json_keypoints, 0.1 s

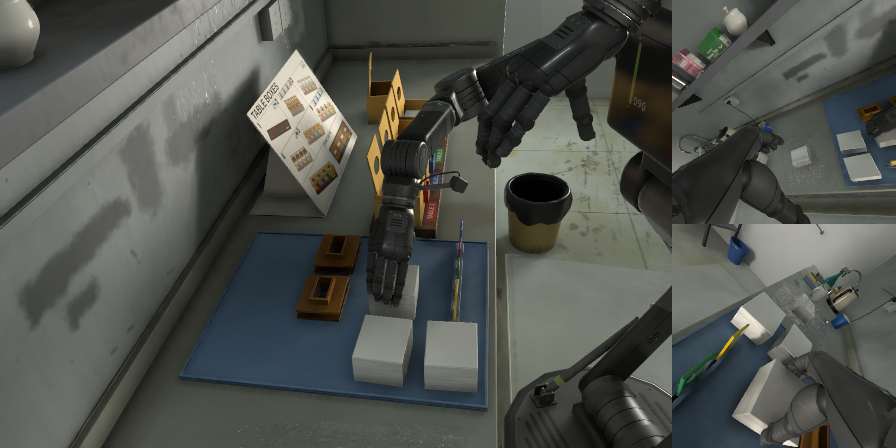R 532 6 70, 13 -5 -99, 35 94 0, 85, tips 16 -2 126, 21 99 126, 4 98 126, -13 98 122, -28 97 106. L 433 292 473, 0 0 -100, -100 0 0, 96, tips 15 12 123, 21 -106 124, 4 -106 125, -13 -107 122, -28 -104 102. Base. Camera 732 864 793, -10 -83 -56, -98 18 -9
{"right": {"points": [517.0, 11.8, 188.6, 514.0, -43.5, 69.9, 550.8, 55.0, 69.6], "thumb": [15.6, -1.6, 125.8], "index": [20.9, 99.5, 126.1], "middle": [4.0, 97.6, 125.9], "ring": [-12.7, 97.6, 122.0], "little": [-27.8, 97.1, 106.1]}, "left": {"points": [433.0, 291.9, 592.6, 374.9, 291.9, 472.7, 490.9, 291.9, 472.5], "thumb": [15.0, 12.0, 123.1], "index": [21.1, -105.7, 124.2], "middle": [4.0, -106.2, 125.3], "ring": [-12.5, -106.9, 121.5], "little": [-28.1, -104.4, 102.2]}, "base": [0.0, 0.0, 0.000]}

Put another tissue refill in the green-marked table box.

{"right": {"points": [516.9, 11.5, 189.2, 516.5, -36.7, 70.4, 548.0, 47.6, 70.2], "thumb": [16.1, 31.6, 126.3], "index": [20.5, 79.0, 129.1], "middle": [4.0, 86.5, 125.9], "ring": [-11.7, 90.6, 123.0], "little": [-27.9, 97.2, 106.3]}, "left": {"points": [433.2, 291.8, 592.6, 375.0, 292.0, 472.7, 491.0, 292.0, 472.6]}}
